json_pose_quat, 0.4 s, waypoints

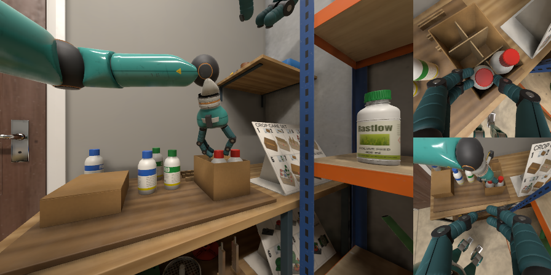R 384 42 373, 47 42 -78, 66 -75 0, 15, tips 0 -16 145, 12 16 147, -12 16 147. L 603 173 154, 47 1 -88, 9 -100 3, 32, tips 0 27 145, 12 -22 146, -12 -22 146. Base. Head 23 0. Camera 183 35 198, 92 39 0, 39 -92 0
{"right": {"position": [0.384, 0.042, 0.373], "rotation": [0.118, -0.883, -0.330, -0.313], "gripper": 0.015, "thumb": [0.000, -0.016, 0.145], "index": [0.012, 0.016, 0.147], "middle": [-0.012, 0.016, 0.147]}, "left": {"position": [0.603, 0.173, 0.154], "rotation": [0.006, 0.969, 0.047, 0.241], "gripper": 0.032, "thumb": [0.000, 0.027, 0.145], "index": [0.012, -0.022, 0.146], "middle": [-0.012, -0.022, 0.146]}, "base": [0.000, 0.000, 0.000], "head": [0.397, 0.001]}

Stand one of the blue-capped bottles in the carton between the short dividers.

{"right": {"rotation": [0.120, -0.881, -0.334, -0.313], "index": [0.012, 0.015, 0.147], "middle": [-0.012, 0.015, 0.147]}, "left": {"position": [0.598, 0.192, 0.188], "gripper": 0.047, "thumb": [0.000, 0.033, 0.145], "index": [0.012, -0.030, 0.146], "middle": [-0.012, -0.030, 0.146]}}
